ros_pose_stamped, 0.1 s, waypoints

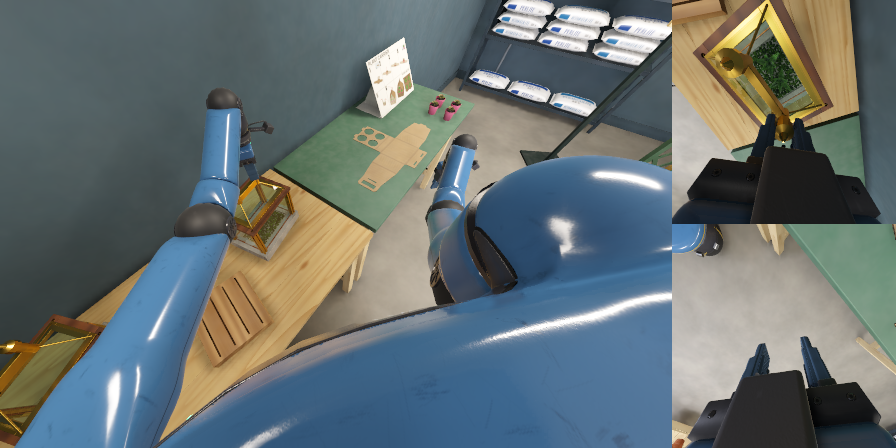R 442 -690 104, 0 0 -100, 98 -20 0, 46. L 689 -41 287, 1 1 -100, 99 -11 1, 26. Base. Camera 91 -32 816, 48 -25 -84, -46 -89 0
right_pose: {position: {x: 0.4422, y: -0.6901, z: 0.1038}, orientation: {x: 0.775, y: 0.632, z: 0.001, w: 0.001}}
right_gripper: {position: 0.0464}
left_pose: {position: {x: 0.6894, y: -0.0411, z: 0.2869}, orientation: {x: -0.745, y: -0.667, z: -0.004, w: 0.000}}
left_gripper: {position: 0.0255}
base: {forward: 0.0000, left: 0.0000, turn_left: 0.000}

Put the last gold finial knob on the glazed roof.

right_pose: {position: {x: 0.4423, y: -0.6897, z: 0.1041}, orientation: {x: 0.775, y: 0.632, z: 0.000, w: 0.001}}
left_pose: {position: {x: 0.6892, y: -0.0406, z: 0.2846}, orientation: {x: -0.883, y: -0.469, z: -0.003, w: 0.001}}
left_gripper: {position: 0.0000}
base: {forward: 0.0000, left: -0.0001, turn_left: -0.001}
